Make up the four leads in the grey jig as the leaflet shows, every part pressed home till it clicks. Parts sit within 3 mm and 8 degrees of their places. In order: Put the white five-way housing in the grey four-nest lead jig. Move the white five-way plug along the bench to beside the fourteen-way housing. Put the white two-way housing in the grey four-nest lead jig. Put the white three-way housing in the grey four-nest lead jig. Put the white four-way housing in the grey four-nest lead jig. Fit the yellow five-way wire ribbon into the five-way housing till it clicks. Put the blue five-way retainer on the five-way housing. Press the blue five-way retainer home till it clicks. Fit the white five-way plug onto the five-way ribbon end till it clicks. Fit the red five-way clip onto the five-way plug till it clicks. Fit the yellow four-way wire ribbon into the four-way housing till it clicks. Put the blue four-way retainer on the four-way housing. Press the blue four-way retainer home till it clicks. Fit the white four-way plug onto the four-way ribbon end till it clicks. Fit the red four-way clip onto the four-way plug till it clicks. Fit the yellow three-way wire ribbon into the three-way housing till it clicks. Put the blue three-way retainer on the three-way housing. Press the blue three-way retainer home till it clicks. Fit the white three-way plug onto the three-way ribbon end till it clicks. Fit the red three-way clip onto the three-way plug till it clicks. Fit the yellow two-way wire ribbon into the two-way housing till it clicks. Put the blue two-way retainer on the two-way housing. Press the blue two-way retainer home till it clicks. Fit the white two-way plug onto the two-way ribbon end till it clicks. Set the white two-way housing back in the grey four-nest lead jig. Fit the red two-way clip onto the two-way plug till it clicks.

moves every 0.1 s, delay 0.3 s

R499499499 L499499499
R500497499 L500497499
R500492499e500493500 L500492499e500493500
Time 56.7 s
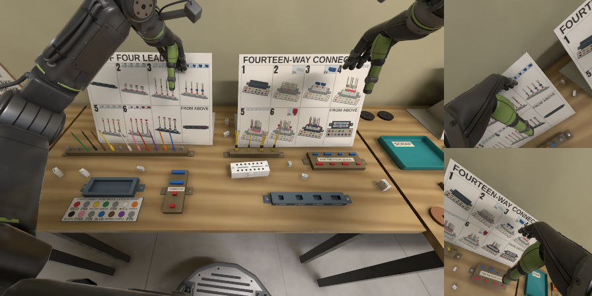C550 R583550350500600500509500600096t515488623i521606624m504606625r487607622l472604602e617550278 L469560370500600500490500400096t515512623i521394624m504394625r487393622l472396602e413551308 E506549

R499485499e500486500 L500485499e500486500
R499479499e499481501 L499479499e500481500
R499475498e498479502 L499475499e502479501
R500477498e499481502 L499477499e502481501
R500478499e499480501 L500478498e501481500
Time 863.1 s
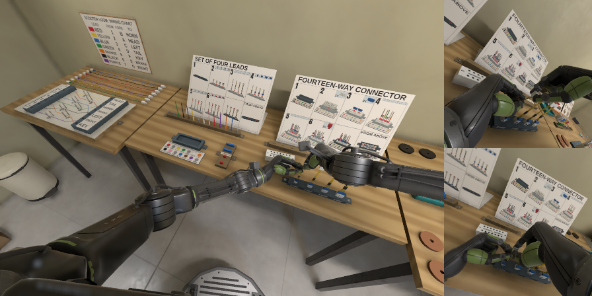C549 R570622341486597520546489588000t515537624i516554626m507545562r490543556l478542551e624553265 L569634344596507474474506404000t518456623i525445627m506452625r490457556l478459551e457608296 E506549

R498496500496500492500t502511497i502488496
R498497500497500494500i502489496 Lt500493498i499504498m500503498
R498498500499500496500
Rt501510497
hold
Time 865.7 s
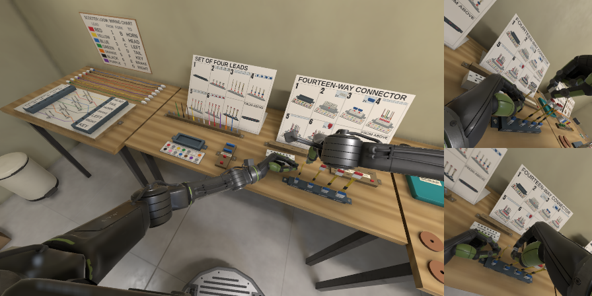C549 R570613341505599513544487589000t515537625i517555626m507545562r490543556l478542551e620548272 L565634347596507474474506404000t517456624i524448626m506452624r490458558l478459553e454606297 E506549

L499500500482500507500t498514501i501490500m501487501r500502507l501502506
R499499499 L499500500481500507500i500492499m500487501r500501504l500501503
L499500501482500507500i499494499l500500502
L500499501482500507500t500503500r500500502l500500502
L500499500482500507500r500501503
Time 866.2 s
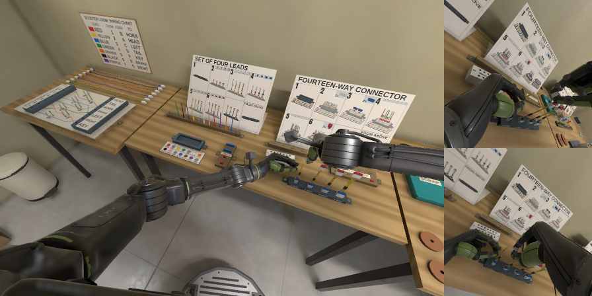C549 R570613341505599513544487589000t515537625i517555626m507545562r490543556l478542551e620548272 L565634347596508473474486404004t516462624i524442626m506444625r490459560l479460555e451603301 E506549

L499500500482501507500i500499500r500501503
L499500500482501508500l501500501
L498499502483500508500
L498499501485500506500
L498500500487500505500
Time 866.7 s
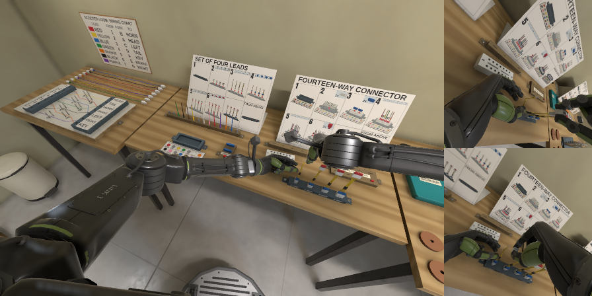C549 R570613341505599513544487589000t515537625i517555626m507545562r490543556l478542551e620548272 L566635347595510469478451416018t515470624i523436625m506436625r490460565l478461559e453587312 E506549

L499500499489500505500
L503498498493500504500
L507497497
L509498495
L507499494
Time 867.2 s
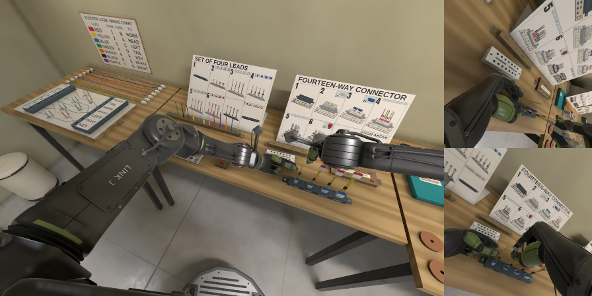C549 R570613340505599513544487589000t515537625i517555626m507545562r490543556l478542551e620548272 L565635348593511466485428432019t515470624i523436625m506436625r490460566l479461559e465566317 E506549

L504499496
L502499498
hold
hold
hold
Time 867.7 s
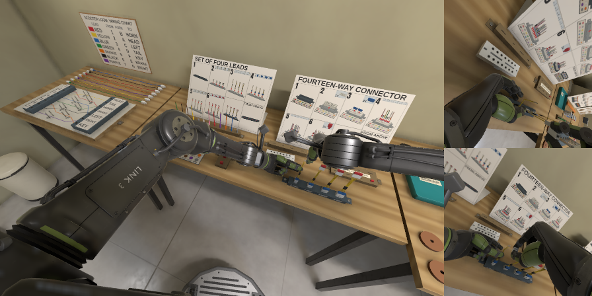C549 R570613341505599513544487589000t515537625i517555626m507545562r490543556l478542551e620548272 L570635347593512466486426434019t515470624i523436625m506436625r490460566l479461559e472563315 E506549

hold
hold
L498499498
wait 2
L499499498
hold
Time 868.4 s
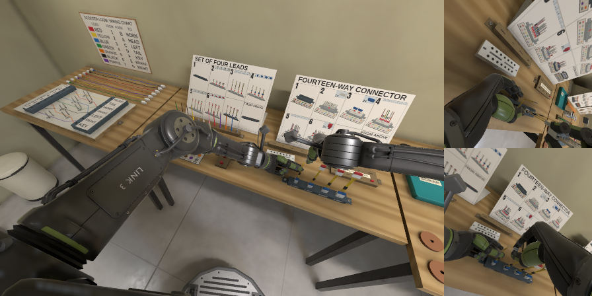C549 R570613341505599513544487589000t515537625i517555626m507545562r490543556l478542551e620548272 L570635347593512466486426434019t515470624i523436625m506436625r490460566l479461559e472563315 E506549

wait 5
L500498498499500500500
hold
hold
hold
hold
L500499499503500498500
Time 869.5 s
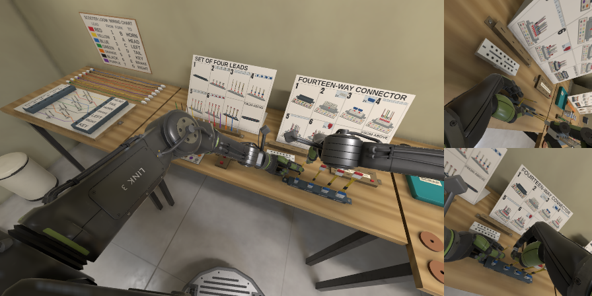C549 R570613340505599513544487589000t515537625i517555626m507545562r490543556l478542551e620548272 L570635346593512466486426435019t515470624i523436625m506436625r490460566l479461559e474562315 E506549

L502499499506501497500
L502500499506501498500
L502499499505500498500
L501499499
L499499499501500499500
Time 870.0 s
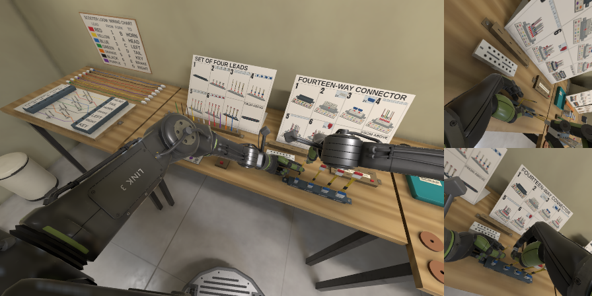C549 R570613341505599513544487589000t515537625i517555626m507545562r490543556l478542551e620548272 L571635346593512466483429431019t515470624i523436625m506436625r490460566l479461559e472565315 E506549

L499498498501500500500
hold
Ri501491497
L498499499
hold
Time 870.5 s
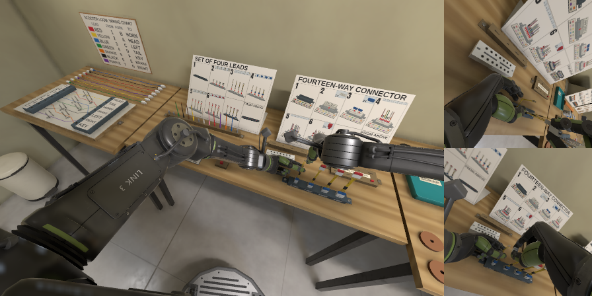C549 R570613341505599513544487589000t515537625i517555626m507545562r490543556l478542551e620548272 L572635346593512466483432428019t515470624i523436625m506436625r490460566l479461559e471567315 E506549

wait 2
L498498499t500496500i500504500m500504500
Le498504500
Lt500496500i500504500m500504500
Lt500496500i500504500m500504500
L498498498t500496500i500504500m500504500
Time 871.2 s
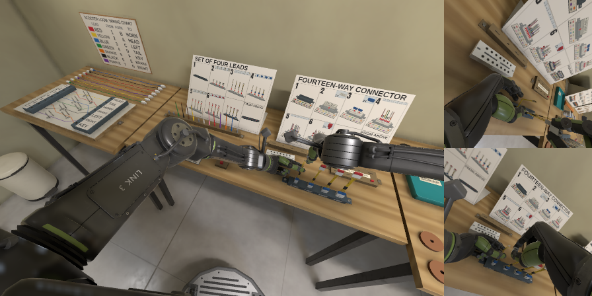C549 R570613341505599513544487589000t515537624i516555626m507545562r490543556l478542551e620548272 L572636347593512466483432428017t515469624i523437625m506437625r490460566l479461559e471567315 E506549

Lt500496500i500505500m500504500
L498498498t500496500i500505500m500504500
L498498497t500501500i500501500m500504500e497503500
L498497497i500499500m500504501e496505501
Lt500495498i499503499m500500499
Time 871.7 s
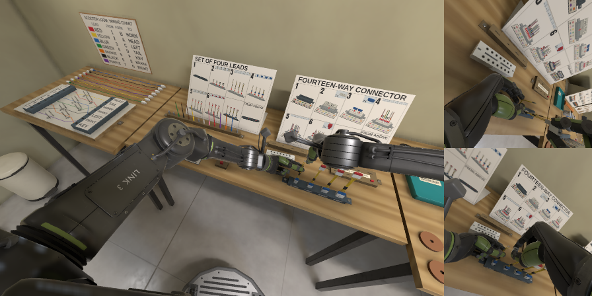C549 R570613341505599513544487589000t515537624i516555626m507545562r490543556l478542551e620548272 L571636347593512466483432428005t515463624i524443626m506444625r490460566l479461559e469568315 E506549

Lt501490497i499506498m500501498r500500497l500500498
Lt500494499i499504499m500499499
Lt500496499i500503499r500500497l500500497
Lr500500497
Lr500499498l500499498
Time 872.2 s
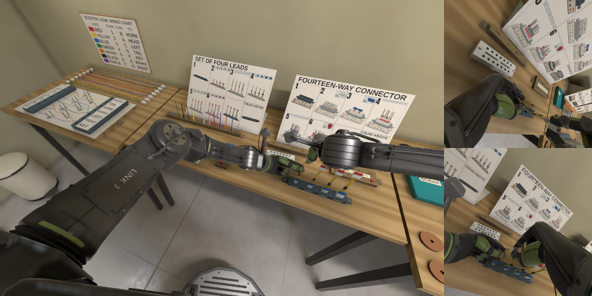C549 R570613340505599513544487589000t515537624i516555626m507545562r490543556l478542551e620548272 L571635346593512466483432428000t516461624i524445625m506448624r490460565l479461558e468569315 E506549

Lr500499498
Li499503499l500499499
Lr500499499
Lt500495499r500499499
Ll501500499
L499499497504500498500
L499498495509500496500i499504499r500500499
L497498495513500494500t500494498m500501500l500500499
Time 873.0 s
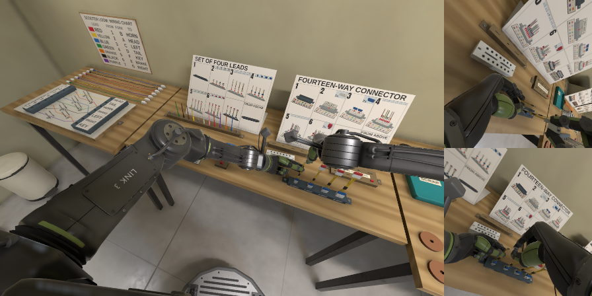C549 R570613341505599513544487589000t515537624i516555626m507545562r490543556l478542551e620548272 L571635346593512466483432428000t516461624i524445625m506447624r490459560l478459555e468569315 E506549

L497497496514500494500i499505498r500499498
L496497496514500494500t500492497m500502499l500499498
L497498496514500494500i499506498r499499498
L497499496515500494500m500502499r499499498
L498499496515500493500l500500499
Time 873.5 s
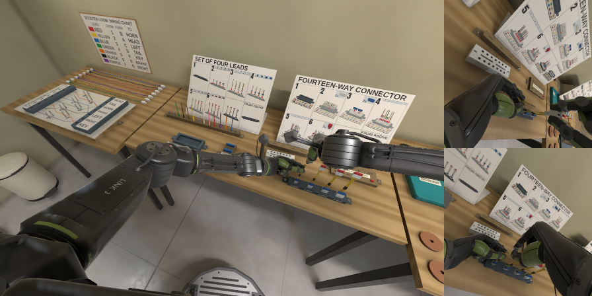C549 R570613341505599513544487589000t515537624i516555626m507545562r490543556l478542551e620548272 L571634345594510468478449417000t516460624i524446625m506448624r490458558l479459553e458583313 E506549

L497499497514500493500
L497499497514499494500
L497499497514499494500
L497500497514500494500
L498500498514500494500e508513486
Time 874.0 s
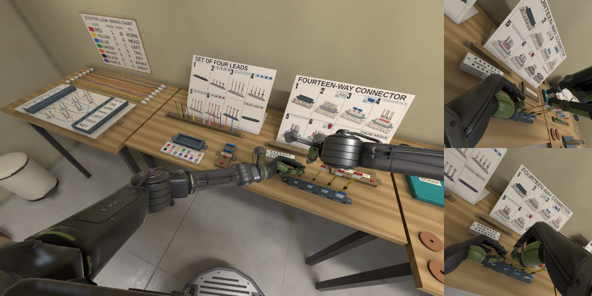C549 R570613341505599513544487589000t515537624i516555626m507545562r490543556l478542551e620549272 L570634344595508470473475407000t516460624i524446626m506449624r490457556l478459551e454599304 E506549

Rt500510496 L498500497514500494500
L498500497511500495500
hold
hold
hold
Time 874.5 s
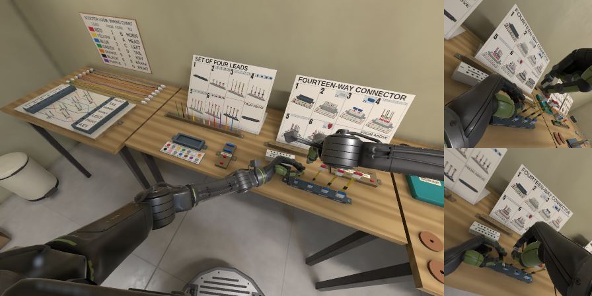C549 R570613341505599513544487589000t515537624i516555626m507545562r490543556l478542551e620549273 L569634343596505472472503404000t516460624i524446626m506448624r490457556l478459551e456607297 E506549

L499500499
hold
hold
hold
hold
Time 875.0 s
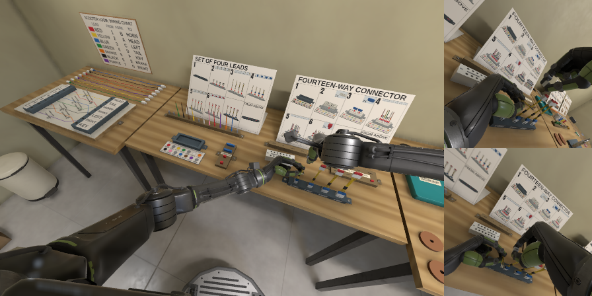C549 R570613341505599513544487589000t514537624i516555626m507545562r490543556l478542551e620548273 L569634343596505472472505404000t516460624i524446626m506448624r490457556l478459551e457608296 E506549

R497500495504499498500
R495501490508498496500
R494503486512498494500e500506502
R493504484515498492500e497509504
R491505482516497492500e496515505
R491508482515497492500
R492511483515497492500
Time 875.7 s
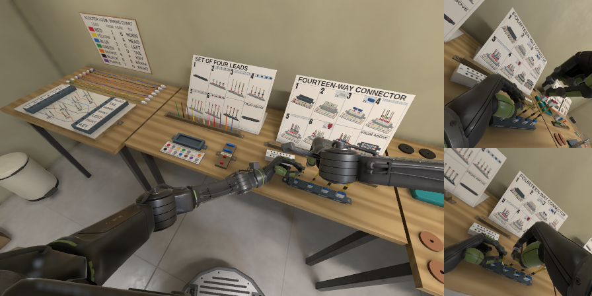C549 R569614338510597523541475587000t514538624i516555626m507545562r490543556l478542551e620550272 L569634343596505472472505404000t516460624i524446626m506448624r490457556l478459551e457608296 E506549

R493514484515497493500t502509498i502490497e492531504
R493517487512498494500e493534501
R495519490508499496500e494531498
R497518495505499498500e497524494
R499516498e500519491
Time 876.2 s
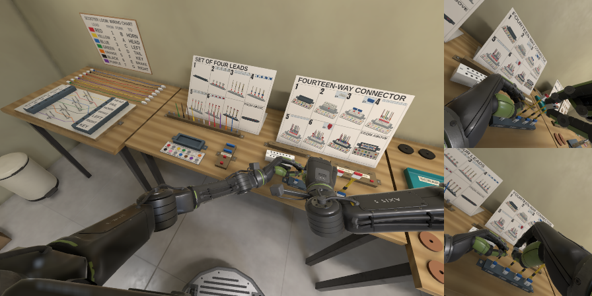C549 R565619330520584551531446578000t514537624i516556626m507545562r490543556l478542551e617562275 L569634343596505472472505404000t516460624i524446626m506448624r490457556l478459551e458608296 E506549

R500509499
hold
hold
hold
hold
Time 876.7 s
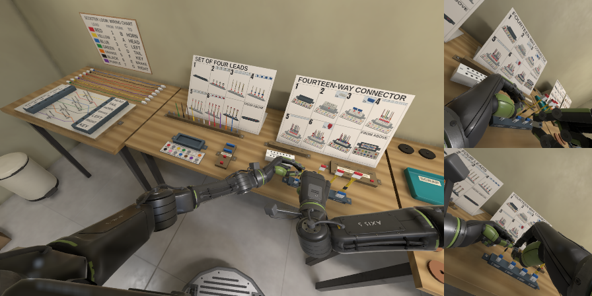C549 R564628328523579557529438573000t515537624i517555626m507545562r490543556l478542551e615574273 L570634343596505472472505404000t516460624i524446626m506447625r490457556l478459551e458608296 E506549

hold
R500499502
R501499504499501500500 Lt498493498i498506498m500503498
R501497504t502510496
R501494503498501500500
R501493503497500501500
R501492504496500502500
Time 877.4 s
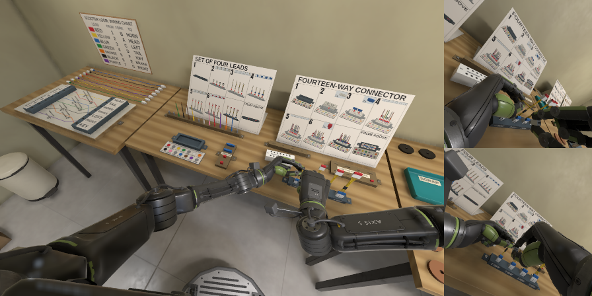C549 R565628329523579557529439574000t515537624i517555626m507545562r490543556l478542551e616574273 L569634343596505472472505404000t516460624i524447626m506447624r490457556l478459551e458608296 E506549

R501492505495500502500
R501493505494500502500
R501494505494500502500
R501494505494500503500
R502494506494500503500
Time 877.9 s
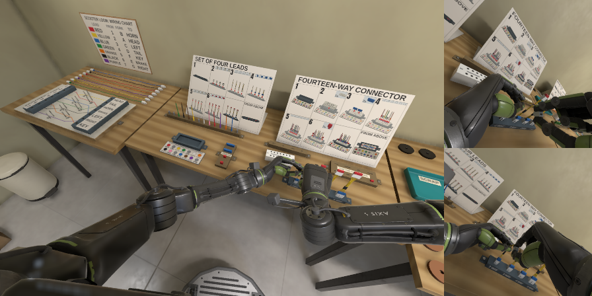C549 R566625331521583551531444577000t515538624i517556626m507545562r490543556l478542551e617570272 L569634343596505472472505404000t515460624i524447626m507447624r490457556l478459551e458608296 E506549

R502494506494500502500
R501495505494500502500t502509497i501489496
R501496504495500502500
R501497503497500502500
R500498502498500501500
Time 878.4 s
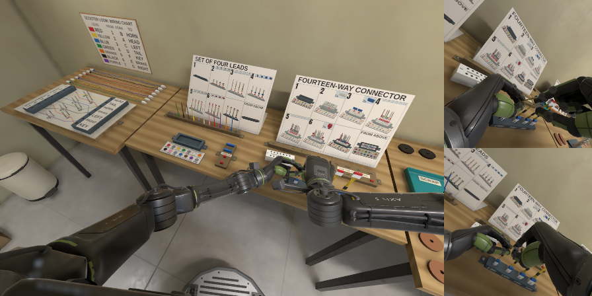C549 R567622334517590540533456584000t515538624i517556626m507545562r490543556l478542551e620564271 L569634343596505472472505404000t515460624i524447625m507447624r490457556l478459551e458608296 E506549

hold
Lt500493497i499504498m499504498
hold
hold
hold
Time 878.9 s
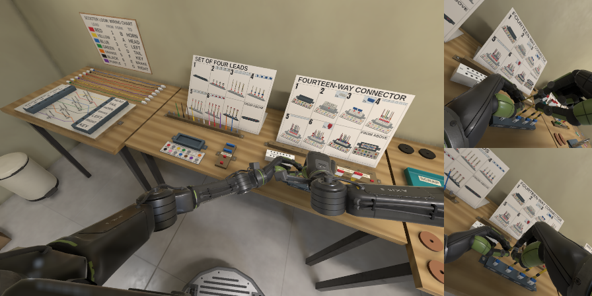C549 R568622336515592536534461586000t515537624i516555626m507545562r490543556l478542551e620563270 L569634343596505472472505404000t515460624i523447625m507447624r490457556l478459551e458608296 E506549

hold
hold
R500499502 L499499500499500500500
R501499504 L499499500498500501500
R501498504 L499499500
R501498503 L499499500499500500500t500494499i499503499
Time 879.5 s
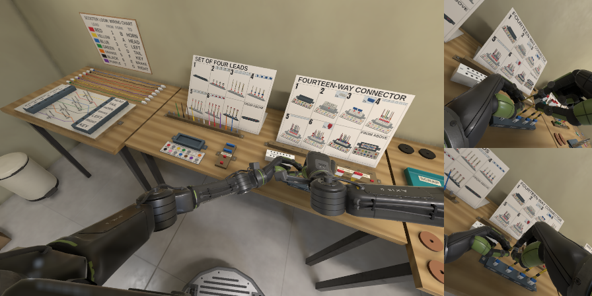C549 R567622336515592536534461586000t516537624i516555626m507545562r490543556l478542551e620563270 L569634343596505472472505404000t515460624i523447625m506447624r490457556l478459551e458608296 E506549

L499499499499500500500
Lt500493498
R499499500 L499499499
Re498497503
R498498497
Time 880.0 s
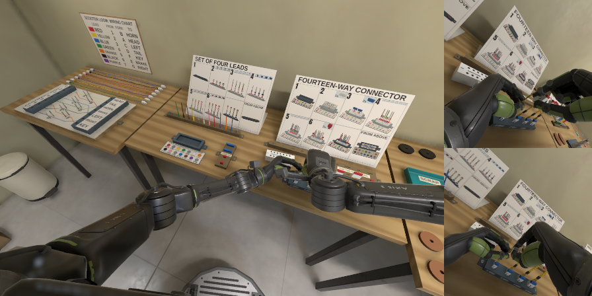C549 R568622337515592536534461586000t516537624i516555626m507545562r490543556l478542551e620563270 L569634343596505472472502404000t515460624i523447625m506447624r490457556l478459551e457607296 E506549

R498497496
R498498497
hold
hold
hold
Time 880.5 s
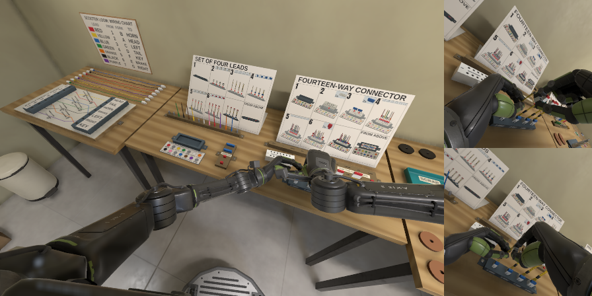C549 R568622337515592536534461586000t516537624i516555626m507545562r490543556l478542551e620562271 L569634343596505472472502404000t515460624i523447625m506447624r490457556l478459551e457607296 E506549

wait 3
R497493493t501509498i502490497
R497486489t501508498i502491497 Lt499496499i500503499m500503499
R506479495499501501500 Lt499495499r500500501l501500501
R519476506499501502500i501491497m500500501
R532479514499501503500t501508498
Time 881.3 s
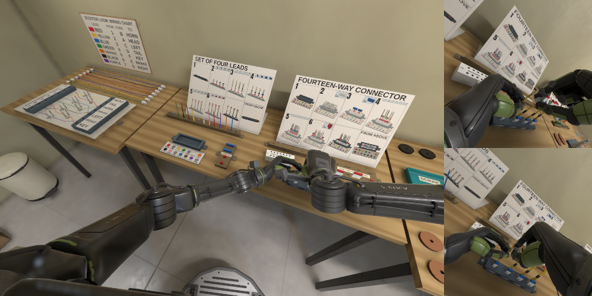C549 R567620335515592536534461586000t515537624i516555626m507545562r490543556l478542551e621561270 L569634343596505472472502404000t515460624i523447625m506447624r490457556l478459551e457607296 E506549

R541485518498501503500
R546492516498501504500r500500501l501499501e513487469
R547498513499501504500i501492497m500500501
R548505507499500504500
R547510502498500504500 Lt500493497m500504498
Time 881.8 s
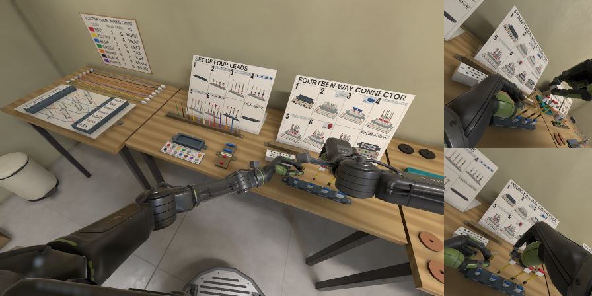C549 R581611340512594533537465586000t515537624i516555626m507545563r490543556l478542551e627555259 L570634343596505472472502404000t515460625i524447625m506447625r490457557l479459552e457607296 E506549

R546516496498501504500 Lt500492497i499504499r500500499
R544519492498501504500 Lt500495498i499503499m500503498
R542523486498500505500
R538525481498500505500 Lr500500501
R534527477498500505500 Lm499503499
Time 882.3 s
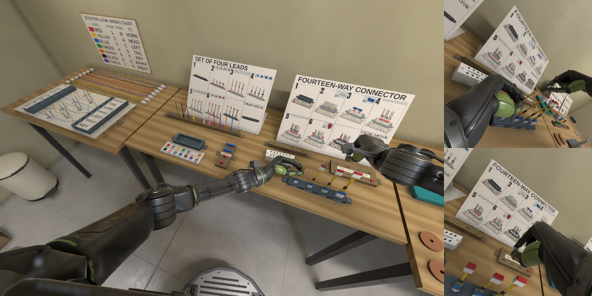C549 R606615343505595530540471587000t515537625i516555626m507545564r490543557l478541552e631553243 L569634343596505472472502404000t515460624i524447625m507447624r490457557l479459552e457607297 E506549

R530529474498500506500
R525531471497499507500
R519531470497499507500
R512530475497500506500
R506528483497500505500
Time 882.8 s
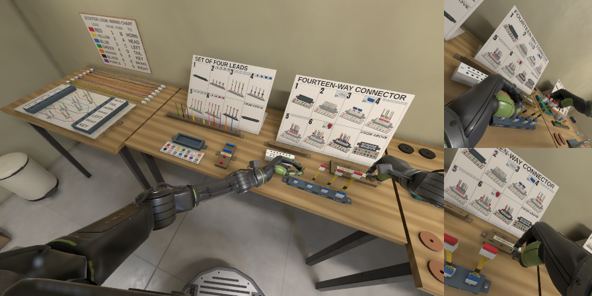C549 R626630333495597525543479588000t515537625i516555626m507545564r490543557l478541552e632554232 L569634343596505472472502404000t515460624i524447625m506447624r490457558l479459552e457607297 E506549

R502522492
R500516497
R498508499
hold
R499499499
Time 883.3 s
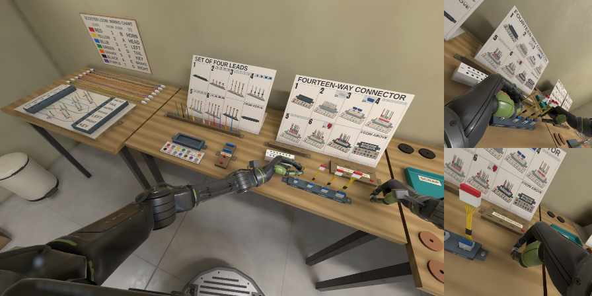C549 R632646322485597520543488589000t515537625i516555626m507545564r490543557l478541552e632555231 L569634344596505472472502404000t515460624i524447625m506447624r490457558l479459552e457607297 E506549

hold
hold
hold
hold
R499498500
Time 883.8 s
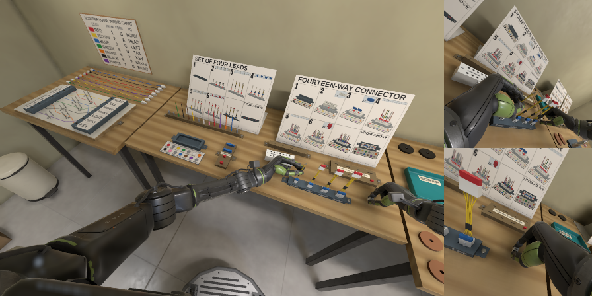C549 R632649322485597520543488589000t515537625i516555626m507545564r490543557l478541552e632556232 L569634343596505472472502404000t515461624i524447625m506448624r490457558l479459552e457607297 E506549

hold
R500498500
hold
hold
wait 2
Rt500508497
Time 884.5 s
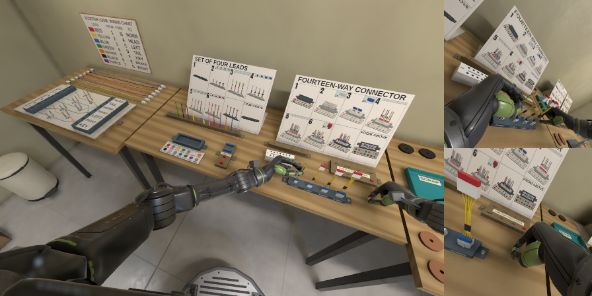C549 R633649322485597520543488589000t515537625i516555626m507545564r490543557l478541552e632556232 L569634343596505472472502404000t515461624i524447625m506448624r490457558l479459552e457607297 E506549

hold
hold
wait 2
R499502499496501502500t500507498i501493498
R499505500493502504500t501505499i501494498m500500501r500499501l501500501e500497514
R499504501t501504499i501495498m500499502r500499502l501499502e500497513 Li500502499
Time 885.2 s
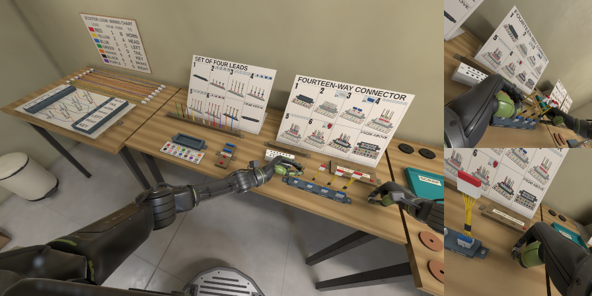C549 R633649322485597520543488589000t515537624i516555626m507545564r490543557l478541552e632556232 L569634343596505472472502404000t515461624i524447625m506448624r490457558l479459552e457607297 E506549

R499502500i501495499m500499503r500499503
R499501498499500500500t500504499i500497499m500499503l500499502
Rm500500503r500499502l500500502
R499500499t500502500r500499502l500500502
Rm500500502
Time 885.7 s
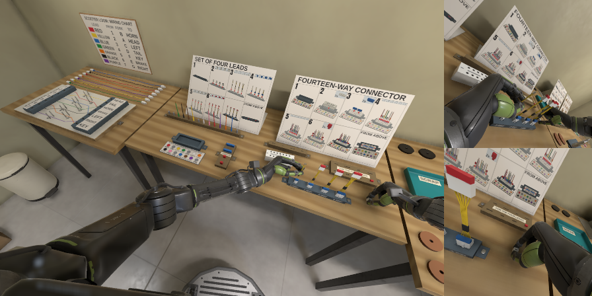C549 R633651322482597515545495589000t515536624i516555626m507544566r490542559l479540554e632556235 L569634343596505472472502404000t515460624i524447625m506447624r490457558l479459552e457607296 E506549

Rm500500502r500500502l501499501
hold
Rt500501499i500497499l500500501
Rt500501500i500499500m500500499r500500499l500501500
Rt500499500i500501500
